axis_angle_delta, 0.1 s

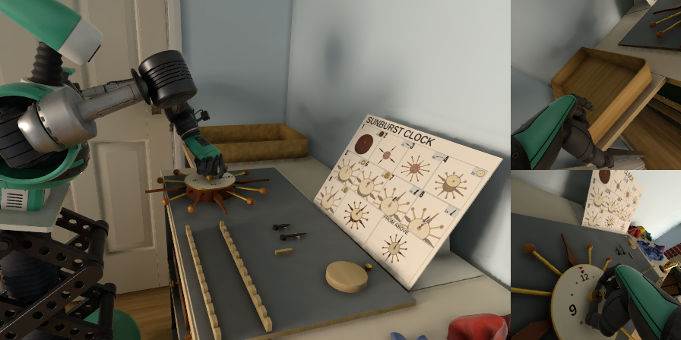R 478 9 57, 1 0 -100, 63 -77 1, 10, tips 18 29 107, 18 63 108, 6 45 63, -10 43 56, -22 42 51. L 464 492 96, -1 1 -100, -97 26 1, 62, tips 15 6 124, 15 -99 125, 6 -43 74, -10 -40 66, -22 -39 60. Base. Camera 291 -984 457, 30 89 -34, 95 -30 3

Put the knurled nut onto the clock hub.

right position: -0.1 0.2 0.0; rotation: -0.01 0.01 -1.00 25.7; gripper: 0.0; thumb: 0.0 0.9 -0.3; index: 0.1 -0.8 -0.5; middle: 0.0 -0.1 0.0; ring: 0.0 -0.1 0.0; little: 0.1 -0.1 0.1
left position: 0.0 0.0 0.0; rotation: -0.63 -0.77 -0.08 0.1; gripper: 6.2; thumb: 0.1 -0.1 0.0; index: 0.0 0.0 0.0; middle: -0.1 0.0 0.0; ring: 0.0 0.0 0.0; little: 0.0 0.0 0.0
base: 0.0 0.0 0.0
